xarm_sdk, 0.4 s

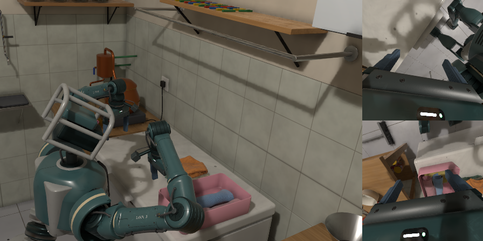R 281 -203 223, 14 -1 -99, -1 100 -1, 110. L 289 226 231, 0 0 -100, -91 -42 1, 110. Base. Camera -291 -1138 927, 51 77 -39, 85 -53 8
right.set_servo_cartesian([280.9, -202.5, 223.4, -179.4, 7.8, -179.6])
right.set_gripper_position(847)
left.set_servo_cartesian([289.5, 226.1, 231.1, 179.7, -0.1, -65.1])
left.set_gripper_position(850)
base.move(0.0, 0.0, 0.0)

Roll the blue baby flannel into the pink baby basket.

finish()
